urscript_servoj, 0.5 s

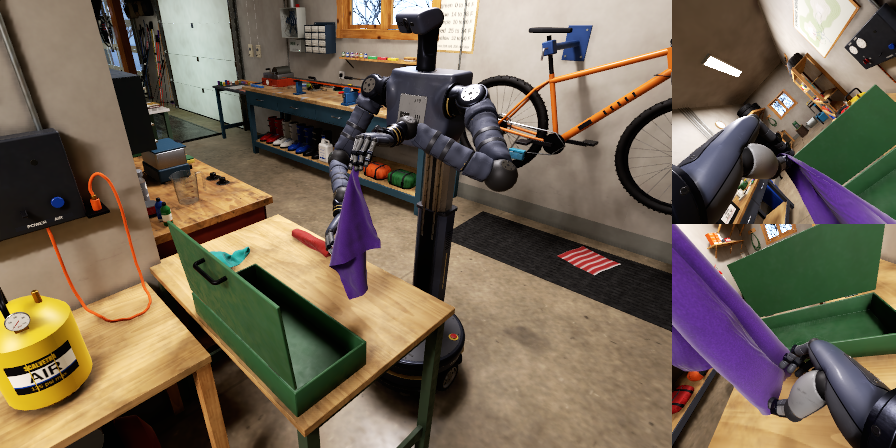R joints 29 14 -59 82 8 -30 97, 556 97 212, 10 81 -58, 98 -17 -7, 47, tips 15 15 124, 21 78 126, 4 78 125, -13 78 121, -27 80 109. L joints 50 45 -49 128 2 -74 54, 590 169 532, 68 5 -73, -73 13 -67, 0, tips 15 -42 124, 22 -53 126, 3 -48 124, -13 -47 122, -28 -49 110. Torso joints 936. Base. Camera 1371 953 926, -59 -66 -46, -74 68 -2
servoj([0.4989, 0.2436, -1.0295, 1.4242, 0.1388, -0.5186, 1.6932]) # right
rq_move(129) # right
set_thumb([0.015, 0.015, 0.124]) # right
set_index([0.021, 0.078, 0.126]) # right
set_middle([0.004, 0.078, 0.125]) # right
set_ring([-0.013, 0.078, 0.121]) # right
set_little([-0.027, 0.080, 0.109]) # right
servoj([0.8670, 0.7870, -0.8618, 2.2390, 0.0402, -1.2994, 0.9483]) # left
rq_move(255) # left
set_thumb([0.015, -0.042, 0.124]) # left
set_index([0.022, -0.053, 0.126]) # left
set_middle([0.003, -0.048, 0.124]) # left
set_ring([-0.013, -0.047, 0.122]) # left
set_little([-0.028, -0.049, 0.110]) # left
set_torso([0.936])
set_base([0.000, 0.000, 0.0000])

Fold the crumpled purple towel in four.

servoj([0.5158, 0.3125, -1.0465, 1.5095, 0.1676, -0.5508, 1.7177]) # right
rq_move(119) # right
set_thumb([0.015, 0.013, 0.124]) # right
set_index([0.021, 0.080, 0.125]) # right
set_middle([0.004, 0.080, 0.125]) # right
set_ring([-0.013, 0.081, 0.121]) # right
set_little([-0.027, 0.082, 0.109]) # right
servoj([0.8674, 0.7859, -0.8623, 2.2397, 0.0395, -1.3008, 0.9479]) # left
set_thumb([0.019, -0.073, 0.109]) # left
set_index([0.019, -0.030, 0.116]) # left
set_middle([0.005, -0.041, 0.121]) # left
set_ring([-0.013, -0.048, 0.122]) # left
set_base([0.000, 0.000, -0.0001])
